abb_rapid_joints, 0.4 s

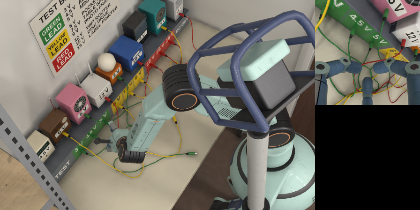R joints -41 38 113 89 -47 27, 492 218 113, 66 -33 -67, -9 -93 36, 22, tips 0 -19 133, 16 9 133, -17 10 133. Torso joints 287. Base. Camera -158 716 1541, 34 -41 -84, -83 -55 -7
MoveAbsJ [-40.6,37.6,112.7,89.1,-47.1,27.0], vmax, fine, tool0;
g_MoveTo 21.9;
Set_thumb [0.0,-19.0,133.0];
Set_index [16.2,9.4,133.1];
Set_middle [-16.6,9.6,132.6];
Set_torso [287.0];
Set_base [0.0,0.0,0.0];

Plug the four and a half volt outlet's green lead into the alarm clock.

MoveAbsJ [-43.1,37.3,110.6,108.6,-53.6,26.0], vmax, fine, tool0;
g_MoveTo 22.0;
Set_index [15.5,9.3,132.6];
Set_middle [-17.3,9.3,133.1];
Set_base [0.0,-0.2,0.0];
